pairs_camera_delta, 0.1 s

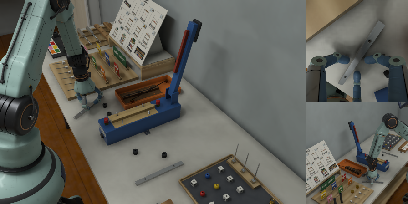R -293 18 1352, 9 81 57, 85 24 -47, 39, tips 0 -27 133, 24 14 132, -24 14 132. Base. Camera 863, 0 -78 -62

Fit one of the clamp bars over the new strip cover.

position x=+0 y=+4 z=+3 grip=-1 thumb thumb_x=+0 thumb_y=+0 thumb_z=+0 index index_x=+0 index_y=+0 index_z=+0 middle middle_x=+0 middle_y=+0 middle_z=+0
